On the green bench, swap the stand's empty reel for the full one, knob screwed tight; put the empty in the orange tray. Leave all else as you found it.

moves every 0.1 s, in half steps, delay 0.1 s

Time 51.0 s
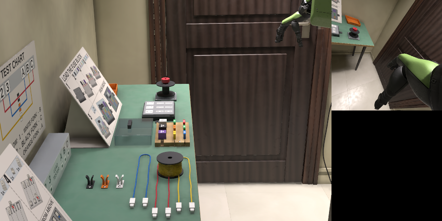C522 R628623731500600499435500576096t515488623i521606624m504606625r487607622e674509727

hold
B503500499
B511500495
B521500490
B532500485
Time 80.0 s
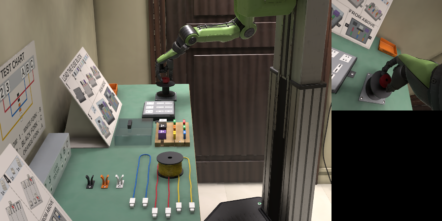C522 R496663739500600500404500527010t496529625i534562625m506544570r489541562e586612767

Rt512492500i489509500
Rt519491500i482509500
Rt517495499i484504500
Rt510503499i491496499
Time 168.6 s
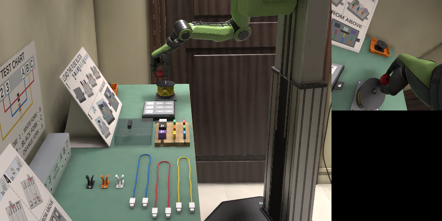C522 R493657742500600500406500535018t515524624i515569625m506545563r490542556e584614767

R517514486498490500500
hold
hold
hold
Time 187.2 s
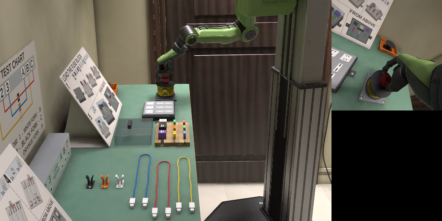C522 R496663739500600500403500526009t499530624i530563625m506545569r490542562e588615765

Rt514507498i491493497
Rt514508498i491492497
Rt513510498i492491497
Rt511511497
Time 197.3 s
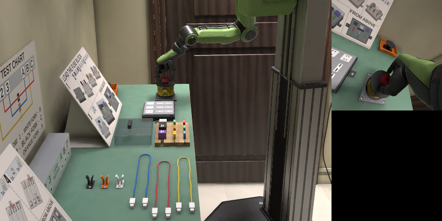C522 R496663739500600500404500526024t513520624i517573625m507545565r490542558e587615765

Rt483507500i517493500m500499502r500500502
Rt485509500i513491500r500500502
Rt495510500i505491499m500500502
Rt505512500i496489498
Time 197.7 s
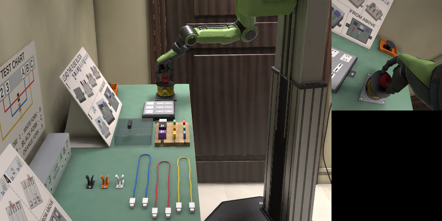C522 R496663739500600500404500526011t495528624i534564625m507544568r490542560e587615765

Rt511514499i492486497r500500501
Rt513510500i493490498
hold
Rt513509499i493491496m500500501
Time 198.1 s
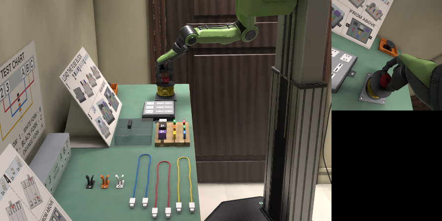C522 R496663739500600500404500526008t499530625i531561626m507545568r490542561e587615765

Rt513509498i492491496
Rt514510497i491491495
Rt514511497i491490496r500500501
Rt514513496i493489496
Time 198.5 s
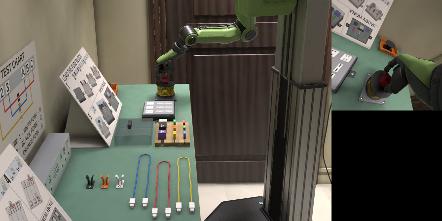C522 R496663739500600500403500526016t505525625i523566625m507545569r490542562e587615765

Rt513514496i494488496
Rt511515496i496487496
Rt504500500i496501500
R501498498t501498499i498504500
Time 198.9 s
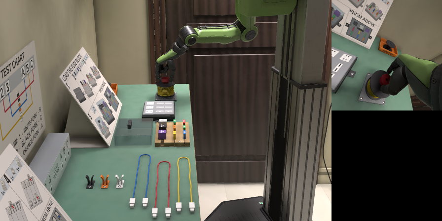C522 R496663740500600500404500526019t515523625i515569625m507545569r490542562e587615765

Rt500496499i500505500
Rt497497500i504503500
Rt490500500i511500500
Rt484505500i516495500
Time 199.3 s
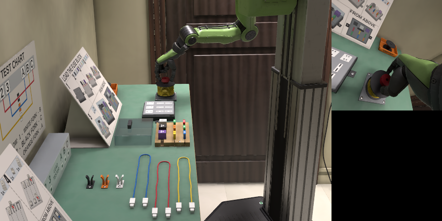C522 R496663739500600500404500526024t511520624i520573625m507545569r490542562e587615765

R500500500t483509500i515491500
Rt491510500i508491500
Rt501512500i499489499
Rt509514499i493487497
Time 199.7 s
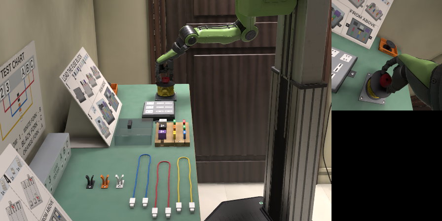C522 R496663739500600500404500526008t496530624i533562625m507545569r490542562e587615765

Rt511514499i492487496
Rt512509500i493490497
Rt513508499
Rt514508499i493491496
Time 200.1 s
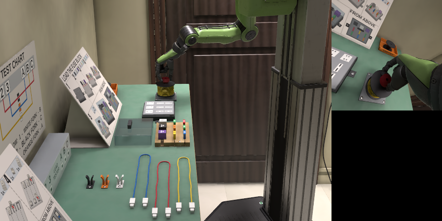C522 R496663739500600500404500526008t499530625i531562626m507545569r490542562e587615765

Rt514509498i492491496
Rt514510497i491491495
Rt514512497i491490496
Rt513513496i492488496
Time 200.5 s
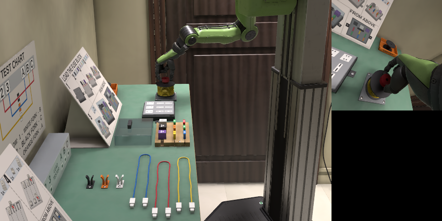C522 R496663739500600500403500526017t508525625i521568625m507545569r490542562e587615765

Rt511514496i494487496
Rt510515496
Rt502499500i498502500
Rt500496499i499505500
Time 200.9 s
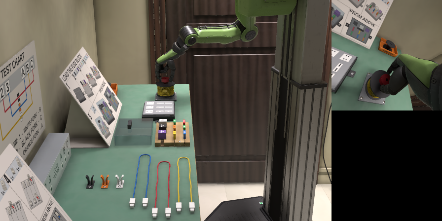C522 R496663740500600500404500526019t515523625i515569625m507545569r490542562e587615765

Rt498496499i502504500
Rt492498500i507501500
Rt485503500i514497500
Rt483508500i517493500
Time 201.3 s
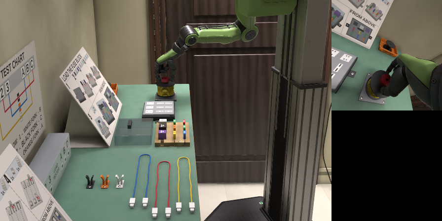C522 R496663739500600500404500526023t507520624i523572625m507545569r490542562e587615765

Rt488510500i512491500
Rt497511500i503490499
Rt507513500i495488498
Rt511514499i492486497
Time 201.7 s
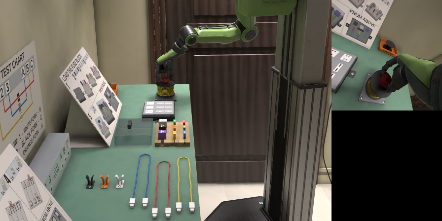C522 R496663739500600500404500526007t497531624i533561625m507545569r490542562e587615765

Rt513509500i493490497
hold
Rt513508499i492491496
Rt513509498i492491496
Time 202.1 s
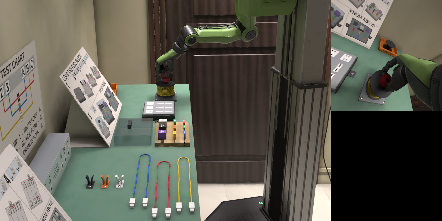C522 R496663739500600500404500526009t500529625i530562625m507545569r490542562e588615765

Rt514510497i491491496
Rt514511497i491490496
Rt514513496i492489496
Rt512514496i494487496
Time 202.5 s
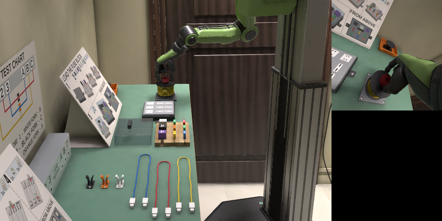C522 R496663739500600500403500526017t509524625i520568626m507545569r490542562e587615765

Rt510515496i496486496
Rt503500500i497501500
Rt501497500i499504500
Rt499496500i500505500
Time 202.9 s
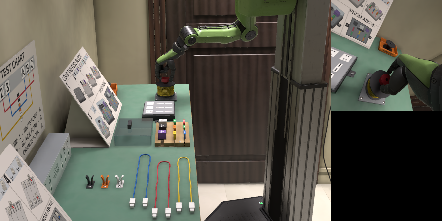C522 R496663739500600500404500526021t515522625i515571626m507545569r490542562e587615765

Rt495498499i505503499
R500500498t488501500i512499500
R500500500t483506500i517494500
Rt484509499i514491500
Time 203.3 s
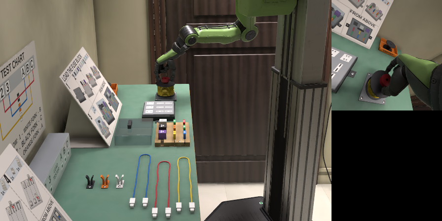C522 R496663739500600500404500526021t503522625i527571625m507545569r490542562e587615765

Rt493510499i507490499
Rt503512500i498489499
Rt510514500i492487497
Rt513509500i492489497
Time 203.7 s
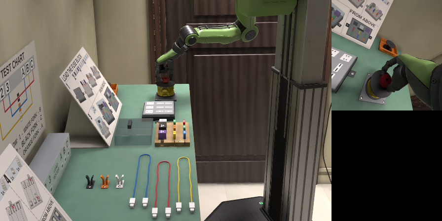C522 R496663739500600500404500526006t497532624i532561625m507545569r490542562e587615765

Ri493490497
Rt513508499i493490496
Rt513509498i493491496
Rt514510498i492491496
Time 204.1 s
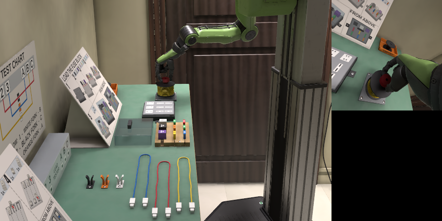C522 R496663739500600500404500526011t501528624i529563625m507545569r490542562e587615765

Rt514511497i491490496
Rt514512497i491489496
Rt513513496i493488496
Rt511515496i495487496
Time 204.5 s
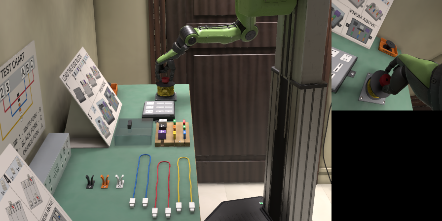C522 R496663739500600500404500526018t511524625i519568625m507545569r490542562e587615765

Rt505500499i496500499
Rt502498500i498503500
Rt500496500i499504500
R500500498t498497500i502503500
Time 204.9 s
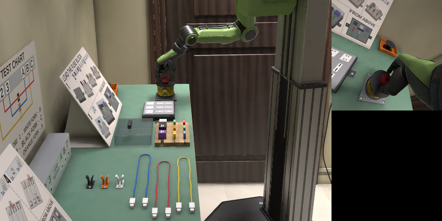C522 R496663739500600500404500526022t515522624i515572625m507545569r490542562e588615765

R500500498t491499500i509500500
Rt484504500i515496500
Rt483509500i516492500
Rt489510500i510491500
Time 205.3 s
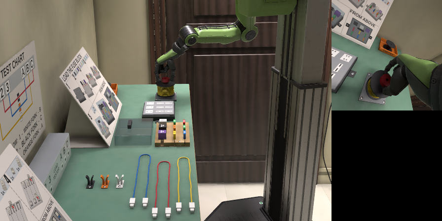C522 R496663739500600500404500526019t499523625i530569625m507545569r490542562e587615764

Rt499511499i501490499
Rt508513499i494487497
Rt512514499i492486496
Rt513509500i494490497
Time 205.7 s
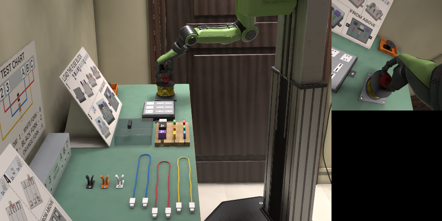C522 R496663739500600500404500526006t497532624i532561625m507545569r490542562e587615765

Rt513508500i493491497
Rt513508499i492491497
Rt514509498i491491496
Rt514510497i491491496
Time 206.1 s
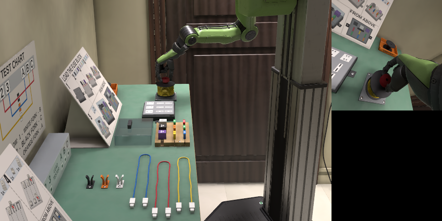C522 R496663739500600500403500526013t502527625i527565626m507545569r490542562e587615765

Rt515511497i492490496
Rt514513496i493488496
Rt512514496i494487496
Rt510515496
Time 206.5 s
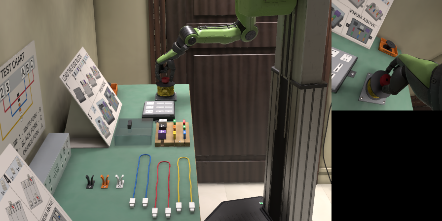C522 R496663739500600500403500526018t512524625i518568626m507545569r490542562e587615765

Rt503499500i497502500
R502498500t500497500i499505500
Rt499496500i501504500
Rt494498500i506502500
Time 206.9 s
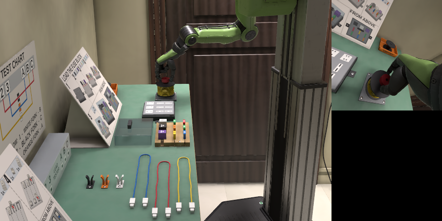C522 R496663739500600500404500526023t515521625i515573625m507545569r490542562e588615765

Rt487502500i513498500
Rt483507500i517493500
Rt485509499i513492499
Rt495510499i505490499
